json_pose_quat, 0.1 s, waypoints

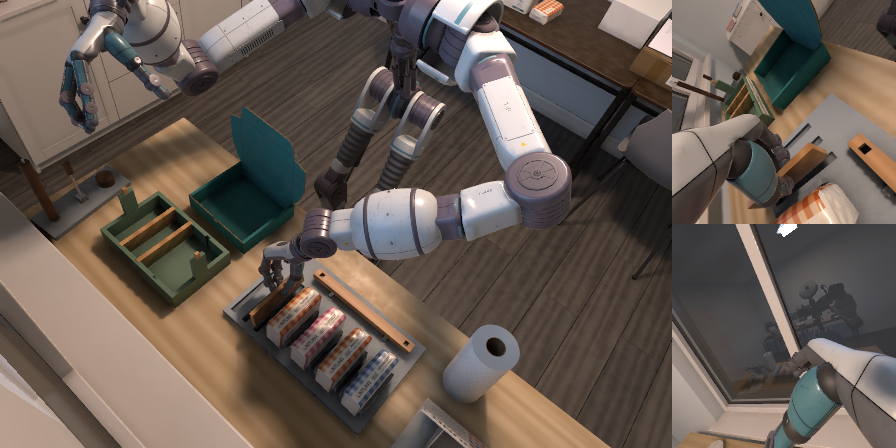R 820 -56 590, 9 82 -56, 99 -2 13, 119, tips 21 -14 152, 30 130 154, 6 130 155. L 685 206 87, 32 25 -91, -2 97 26, 8, tips 21 -46 152, 33 -73 154, 9 -74 153. Camera 1156 614 1230, -51 -31 -81, -64 76 11
{"right": {"position": [0.820, -0.056, 0.590], "rotation": [0.284, -0.610, -0.638, -0.374], "gripper": 0.119, "thumb": [0.021, -0.014, 0.152], "index": [0.030, 0.130, 0.154], "middle": [0.006, 0.130, 0.155]}, "left": {"position": [0.685, 0.206, 0.087], "rotation": [0.163, 0.010, 0.978, 0.131], "gripper": 0.008, "thumb": [0.021, -0.046, 0.152], "index": [0.033, -0.073, 0.154], "middle": [0.009, -0.074, 0.153]}}

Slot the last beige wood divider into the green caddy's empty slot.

{"right": {"position": [0.819, -0.057, 0.589], "rotation": [0.283, -0.611, -0.638, -0.374]}, "left": {"position": [0.685, 0.204, 0.113], "rotation": [0.161, 0.010, 0.978, 0.131], "gripper": 0.000, "thumb": [0.023, -0.054, 0.149], "index": [0.032, -0.066, 0.152], "middle": [0.009, -0.070, 0.151]}}
